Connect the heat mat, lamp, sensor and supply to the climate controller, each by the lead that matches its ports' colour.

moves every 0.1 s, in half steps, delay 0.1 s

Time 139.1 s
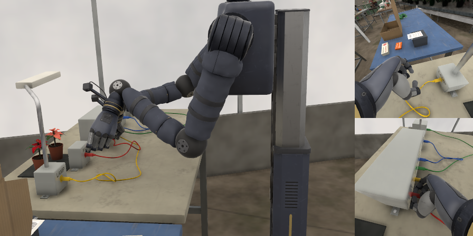C515 R418634663448585502526514595000t515536606i518557608m507545563r490543556l478542550e507581672 L426608559457590501503500600013t517472606i517433608m507456574r490460566l479460559e506598541

R497500500t500499500i500501500r500499501l500499501
R497500500t501498500i500502500
Rt501497500i500503499
Rt501496500i500503499
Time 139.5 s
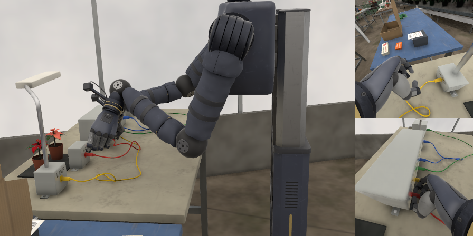C515 R417634663448585502526514595003t514534606i518559609m507545563r490542556l478541551e507581672 L426608559457590501503500600013t517472606i517433608m507456574r490460566l479460559e506598541

R504500498t501491501i499509499m500499505r500499504l501498502
R522490495t502494501i499507500m500499506l501497503
R542478493t502497500m500500506r500497505l501499505
R556462492502498501500m500500506r500499505l500500504
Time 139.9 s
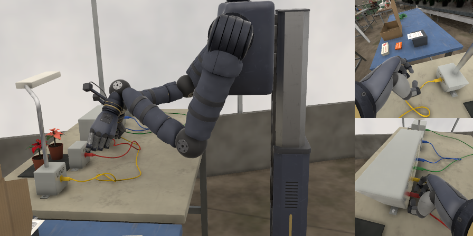C515 R420633662448585502526514595014t516526607i517567608m507544567r490541560l479539554e508582673 L426608559457590501503500600013t517472606i517433608m507456574r490460566l479460559e506598541

R565450491503496500500m499500506r500500505l500500503e536494541
R570438491506488499500e537486549
R573432488510478498500r500500502l500500502e539480553
R573434488513470497500i500499500m500500501l501500502
